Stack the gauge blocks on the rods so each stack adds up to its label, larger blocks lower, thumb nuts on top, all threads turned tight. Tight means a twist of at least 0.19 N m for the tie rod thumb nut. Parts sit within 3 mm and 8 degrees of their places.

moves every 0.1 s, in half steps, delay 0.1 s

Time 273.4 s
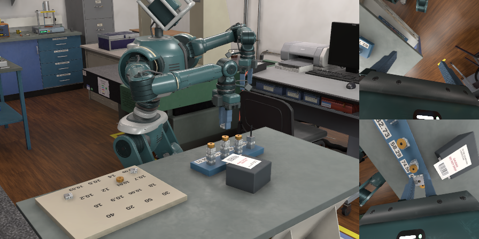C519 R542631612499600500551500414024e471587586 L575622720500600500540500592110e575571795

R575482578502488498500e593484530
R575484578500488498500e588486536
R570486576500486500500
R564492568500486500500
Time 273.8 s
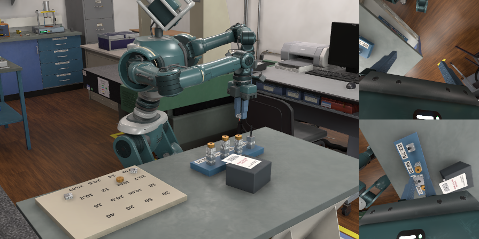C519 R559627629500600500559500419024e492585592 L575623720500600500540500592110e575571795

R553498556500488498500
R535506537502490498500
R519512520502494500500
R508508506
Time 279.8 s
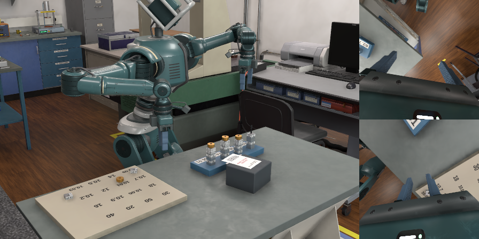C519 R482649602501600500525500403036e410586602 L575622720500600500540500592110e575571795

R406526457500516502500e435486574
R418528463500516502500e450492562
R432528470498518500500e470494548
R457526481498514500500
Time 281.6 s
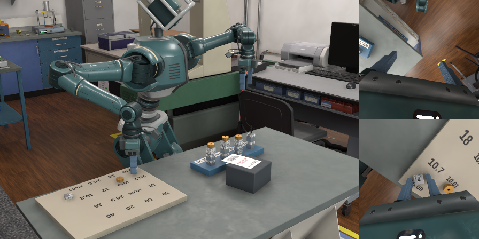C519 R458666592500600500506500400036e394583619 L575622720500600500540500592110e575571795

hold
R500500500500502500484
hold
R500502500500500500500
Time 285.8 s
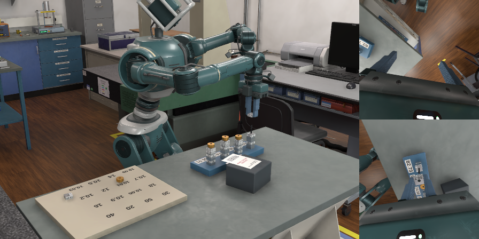C519 R570631639500600500566500425023e506586601 L575622720500600500540500592110e575571795

R500538500
R500530500
R500520500
R500512500
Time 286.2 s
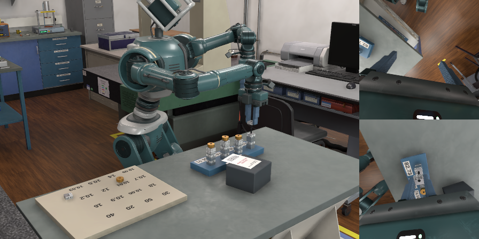C519 R570638639500600500566500425023e506590601 L575622720500600500540500592110e575571795

hold
hold
hold
R500512500
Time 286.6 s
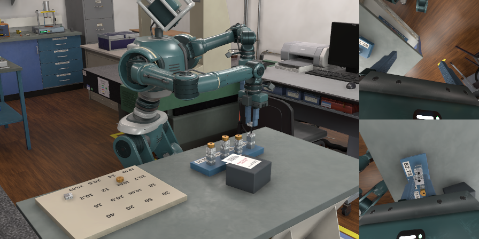C519 R570639639500600500566500425023e506590601 L575622720500600500540500592110e575571795

R500524502
R500532500
R500532500
R500526500
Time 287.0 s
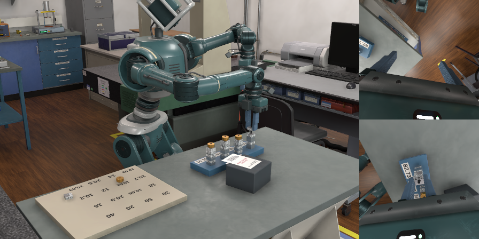C519 R570645639500600500566500425023e506592601 L575622720500600500540500592110e575571795

R498516500
R500508500
R500502500
hold
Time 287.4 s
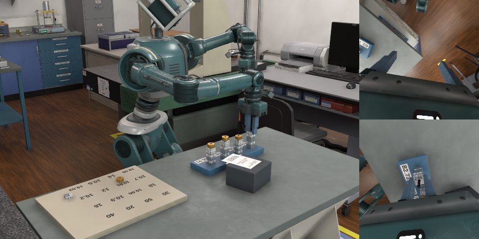C519 R570648639500600499566499425023e506594601 L575622720500600500540500592110e575571795

hold
R500500500502500500513
R500498500
hold
hold
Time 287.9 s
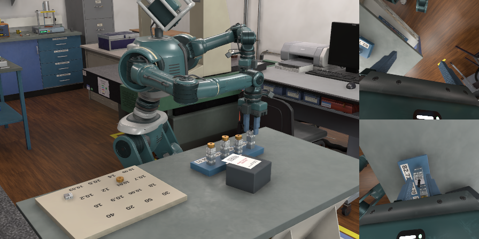C519 R570648639500600500566500425036e505594600 L575622720500600500540500592110e575571795

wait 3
R500486500
R498466498
R483444489
R462434478
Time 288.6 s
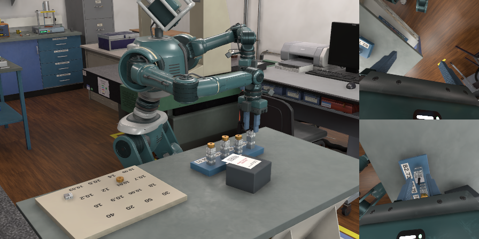C519 R569644639500600500566500425036e505593600 L575622720500600500540500592110e575571795

R438444463
R419466450498502502500
R410486444
R405502443500504500500e399500459
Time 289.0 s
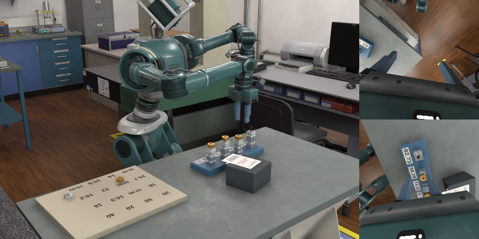C519 R557633632500600500566500425036e494588593 L575622720500600500540500592110e575571795

R405512443500504500500e390500465
R405516443500504502500
R405516443500504502500
R408514445500504502500
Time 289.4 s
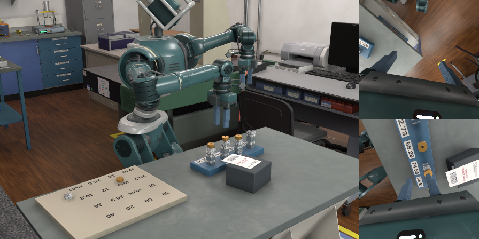C519 R536634620500600500564500423036e470588585 L575622720500600500540500592110e575571795

R408514445500504500500
R405516443498504500500
R405516443498504502500
R408514445500506502500
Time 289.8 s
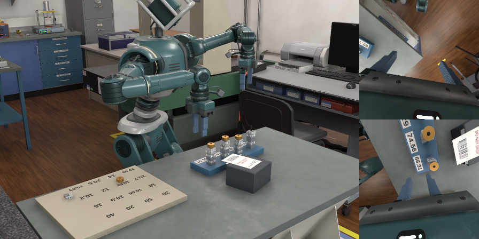C519 R515638608501600500561499421036e443589586 L575622720500600500540500592110e575571795

R408514445
R406516445500504502500e398494547
R405514443498504502500e407498554
R407514443498504500500e419496557
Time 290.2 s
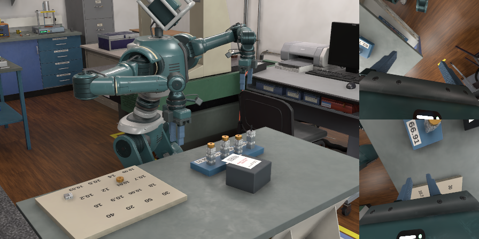C519 R494641596500600500559500419036e419587595 L575622720500600500540500592110e575571795

R407514443500504500500e425492560
R407514443500504500500e439494557
R408516445500504502500e448496553
R408514445498504502500e458494548
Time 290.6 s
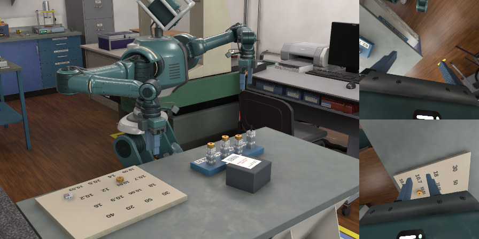C519 R473645583501600500556500417036e403586608 L575622720500600500540500592110e575571795

R406514445498504500500e465496545
R405514443500504500500e473496537
R407514443500506500500e480500529
R408514445e486500522
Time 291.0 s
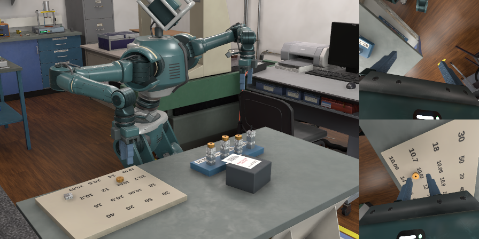C519 R453648571501600500553500415036e395585618 L575622720500600500540500592110e575571795

R408514445498504502500e492502512
R408516445500504502500e495504507
R407516443500504500500e498504502
R410518444498504500500e503510493
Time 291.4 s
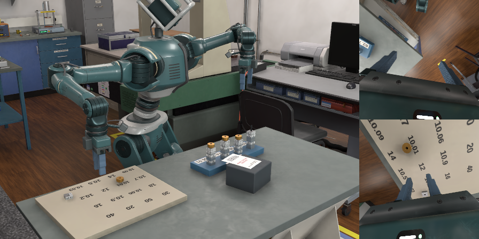C519 R432652559500600501550500414036e393586622 L575622720500600500540500592110e575571795

R420520452498504500500e505510493
R434524462500504500500e508510488
R459522472
R480516484498502502500
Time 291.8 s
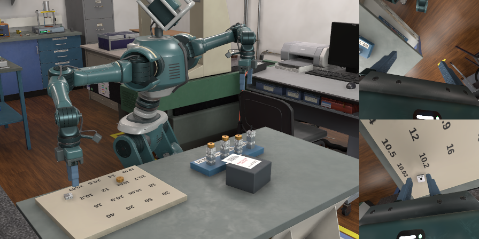C519 R414656549501600501548500412036e394588620 L574623720500600500540500592110e575571795

R492510494
hold
R500500500
hold
hold
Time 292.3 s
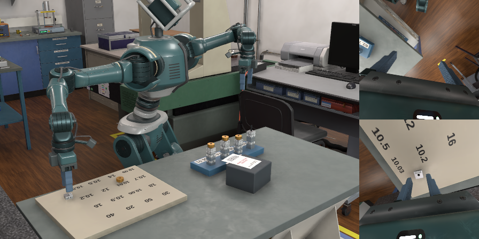C519 R411659547500600500547500412036e395589618 L575622720500600500540500592110e575571795

R500508502
R502516502
R502526500
R502532500
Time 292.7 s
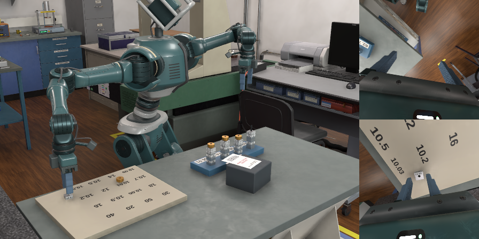C519 R411661547499600500547500412036e395589618 L575622720500600500540500592110e575571795

R500526500
R500516500500500498483
hold
R500504500
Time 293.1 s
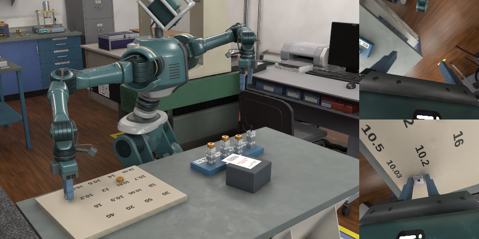C519 R411666547500600500547500412027e395590617 L575622720500600500540500592110e575571795

R500502500
hold
hold
R500486500
R505470503e494496510
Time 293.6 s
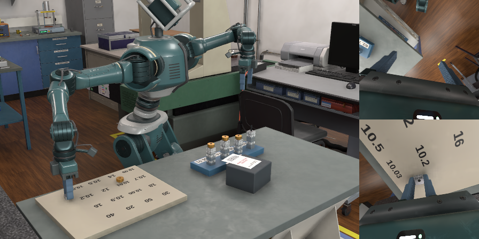C519 R411666547500600500547500412023e395591617 L575622720500600500540500592110e575571795

R524448515e489490513
R545436529e489480517 Le500500500
R568442540e491478514
R582456547e494484510
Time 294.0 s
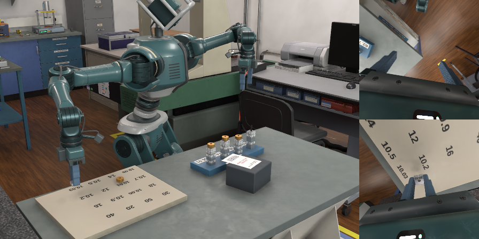C519 R418654551500600499547500412023e393588620 L575622720500600500540500592110e575571795

R588470552500498500500e497490507
R590478556500496500500e500496500
R593482557502496500500
R594482555502496500500
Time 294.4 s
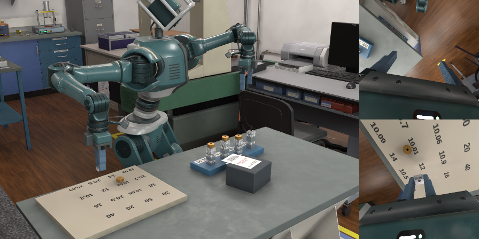C519 R438647563500600499549499413023e392586622 L575622720500600500540500592110e575571795

R592486555502494500500
R592484555e520506471
R592486555500496498500e525510466
R592484555500496498500e535504457
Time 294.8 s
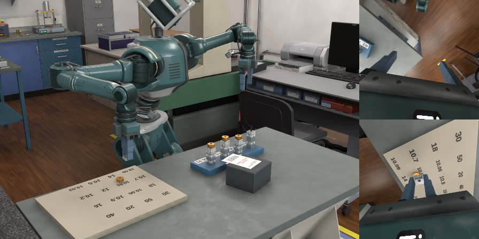C519 R459644575500600500551500414023e396584617 L575623720500600500540500592110e575571795

R592484553502496500500e544504449
R592486555502496500500
R592484555500496500500
R592484555500496500500
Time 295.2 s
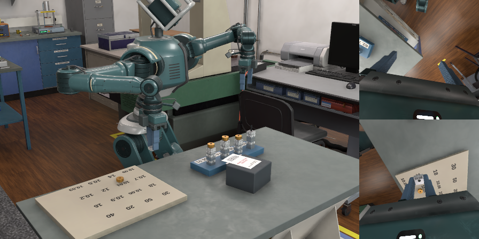C519 R479640587500600500554500416023e405586606 L575622720500600500540500592110e575571795

R592484555502496498500
R592484555502496498500
R592484555500496500500
R592484555500496500500
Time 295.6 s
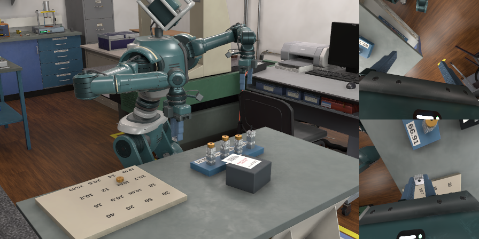C519 R500637599500600500557500418023e423587593 L575622720500600500540500592110e575571795

R592484555502496498500
R592484555502496498500e615502474
R592484553500494500500e619498482
R592484553e618498494
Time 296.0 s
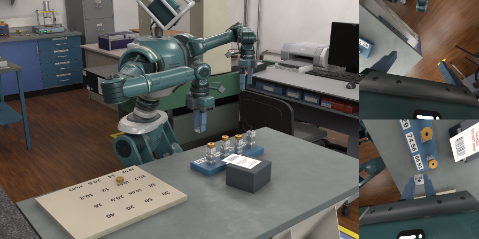C519 R520633611500600500559500420023e448589585 L575622720500600500540500592110e575571795

R592484555500496498500e616500505
R593482557500496498500e614496513
R592484555502496500500e610492523 Le500498498
R592486555502494500500e603492530
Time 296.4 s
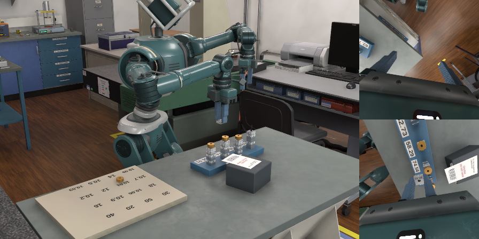C519 R541629623500600500562500422023e474589586 L575622720500600500540500592110e575571795

R592486555e601492539
R590486554500496498500e594490544
R581492550500496498500e580488546
R568500540500496498500e565494543
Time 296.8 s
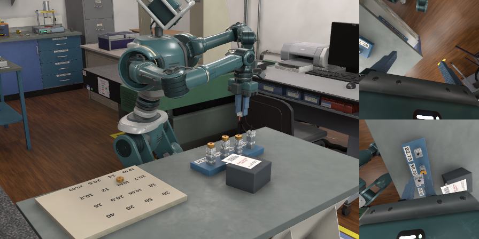C519 R561626634499600500565501424023e496586594 L575622720500600500540500592110e575570795

R545508527500496498500
R523510513
R509508504
hold
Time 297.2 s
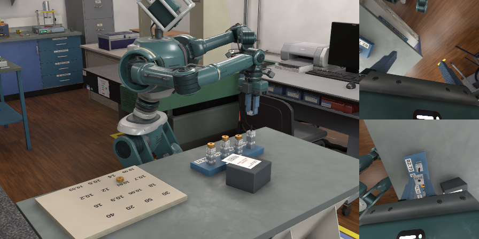C519 R569628639500600500566500425023e506586601 L575622720500600500540500592110e575572795

hold
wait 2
R500508500
R500520500
R500532500
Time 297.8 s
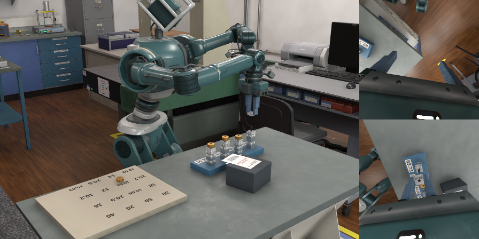C519 R570628640500600500566500425023e507587601 L575622720500600500540500592110e575572795

R500540500
R500538500
R500530500
R500520502
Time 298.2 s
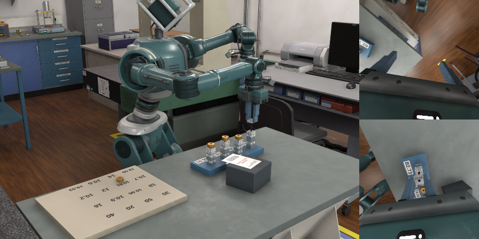C519 R570636639500600500566500425023e506590601 L575622720500600500540500592110e575572795

R500512502
hold
hold
R502510500
R504510499
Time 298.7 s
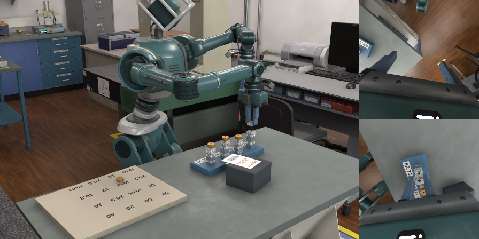C519 R570638639501600499566499425023e506591601 L574622720500600500540500592110e575572795

hold
R503508497
R503500497500500500500
hold
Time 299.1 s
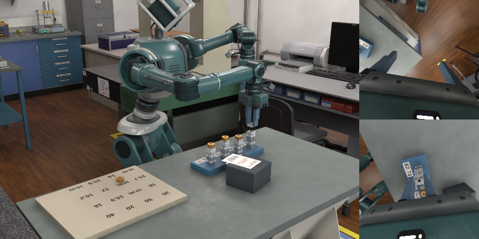C519 R570640640500600500566500425023e506592601 L575622720500600500540500592110e575572795

hold
R502506498
R502514498
R502520498
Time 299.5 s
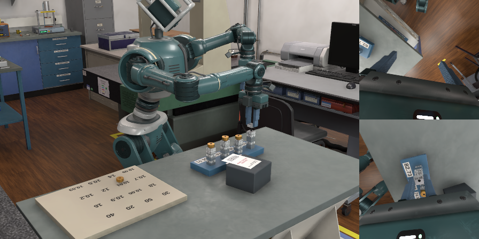C519 R570641640500600500566500425023e506592601 L575622720500600500540500592110e575572795

R502522498
R502518498
R502512498
hold
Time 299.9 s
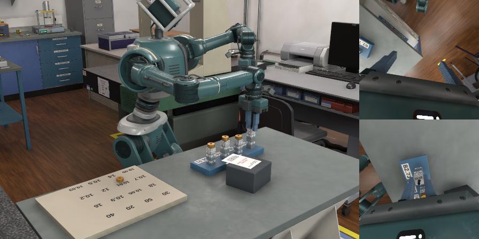C519 R570645640500600500566500425023e506594601 L575622720500600500540500592110e575572795

hold
hold
R502502498500500500513
hold
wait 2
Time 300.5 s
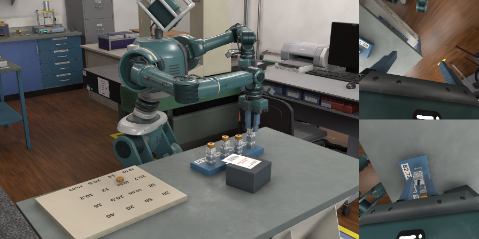C519 R570645639500600500566500425033e506595601 L575622720500600500540500592110e575572795

hold
hold
hold
R500484500
R498468498
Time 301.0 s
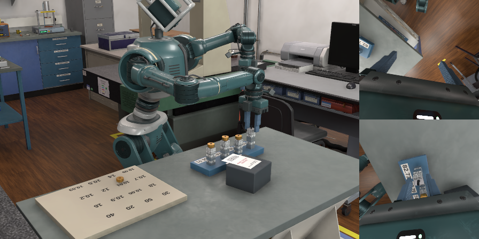C519 R570645639500600500566500425036e506595601 L575622720500600500540500592110e575572795

R486448491
R467438483
R444446468500496500500
R423468458500490500500
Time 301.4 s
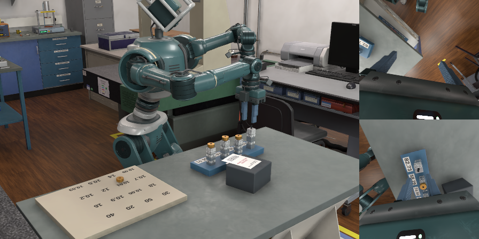C519 R565633637500600500567500426036e503590599 L575622720500600500540500592110e575572795

R411490450500484500500
R409506449500478502500
R409516451500476502500
R409520451500478500500
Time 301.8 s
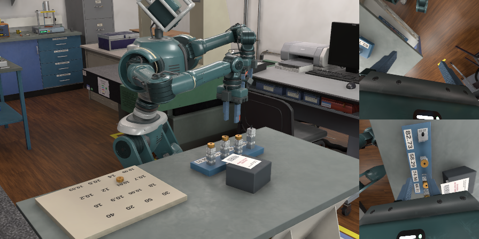C519 R546632626500600500576500435036e485590589 L575622720500600500540500592110e575572795

R409520449500478500500
R409520449500478502500
R411520450498478502500
R411520450498476502500
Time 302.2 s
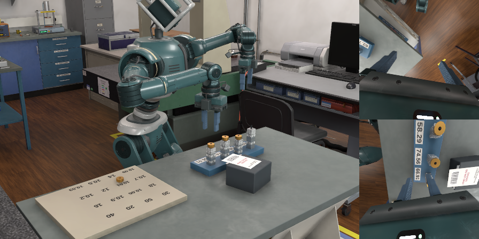C519 R525636615500600500586500449036e461591585 L575622720500600500540500592110e575572795

R411520450500476502500
R409520451500478500500
R409520451500478500500
R411520450500478502500
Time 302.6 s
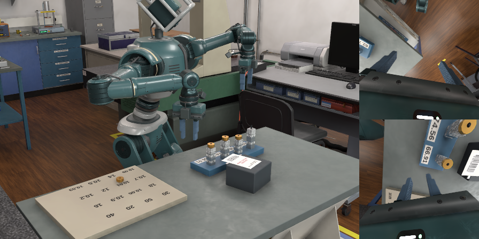C519 R505641604501600500594499465036e435590588 L575622720500600500540500592110e575572795

R411520450500478502500e402488549
R409520451500476500500e408490557
R409520451500476500500e419494559
R409520449498478502500
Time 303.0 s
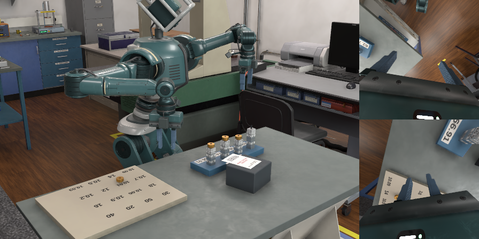C519 R485646594500600501598500481036e413587599 L575622720500600500540500592110e575572795

R411520448498478500500
R411520450500476500500
R411520450500476502500
R413522452500476502500e465496545
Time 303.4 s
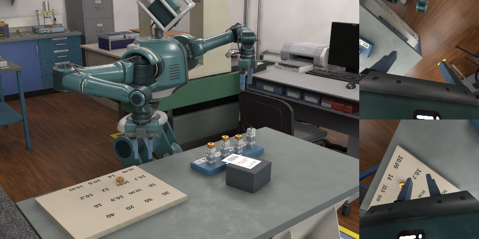C519 R465650583501600500600499498036e399585613 L575622720500600500540500592110e575571795

R423526458500478500500e477502534
R439526466500478500500e483502524
R460522478498482502500
R481518488498488502500
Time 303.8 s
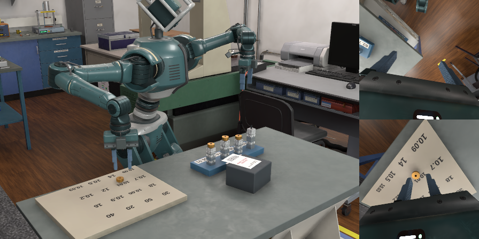C519 R450656575500600501599500515036e393584620 L575622720500600500540500592110e575572795

R493510495
hold
hold
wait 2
R500508500
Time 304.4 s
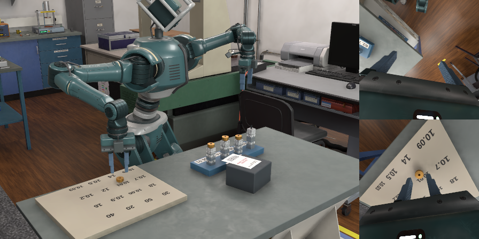C519 R448658574500600500598500518036e393584621 L575622720500600500540500592110e575571795

R500520502
R500530502
R500534500
R500528500
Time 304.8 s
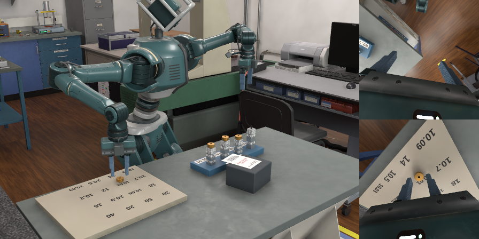C519 R448662574500600500598500518036e394584620 L575622720500600500540500592110e575571795

R500518500500500498484
R500508500
R500502500500500500500
hold
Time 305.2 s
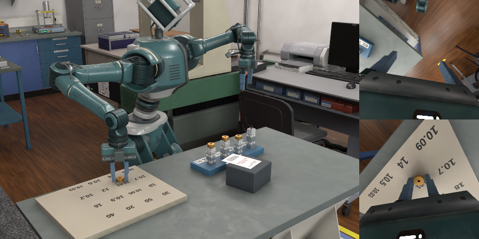C519 R448666574500600500598500518027e394585619 L575622720500600500540500592110e575571795

hold
hold
hold
R500488500
R505472503e495502507
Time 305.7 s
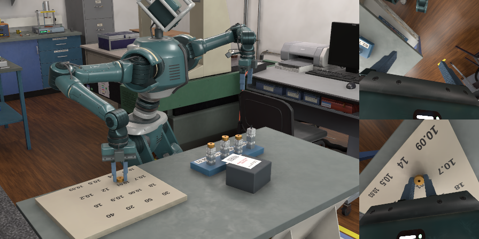C519 R448666574500600500598500518024e395585619 L575622720500600500540500592110e575571795

R521450512e497502505
R540436522e502500498
R558440532500494500500
R575452541500488500500
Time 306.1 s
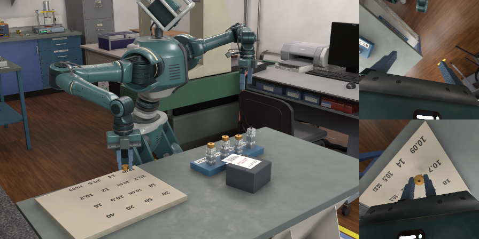C519 R455654577500600500598500519024e394584620 L575622720500600500540500592110e575571795

R584464547500480500500
R589472548502476500500
R589478550502474500500e549514444
R587480550502474500500e561520441
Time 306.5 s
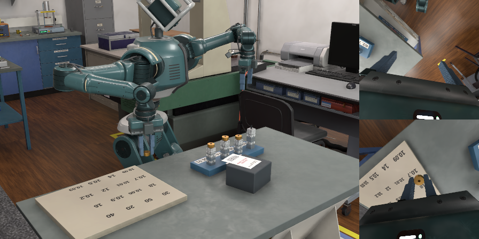C519 R473646587500600500594500534024e401584611 L575622720500600500540500592110e575571795

R589478548500472498500
R589480548500472498500
R589480550502474500500
R589480550502474500500
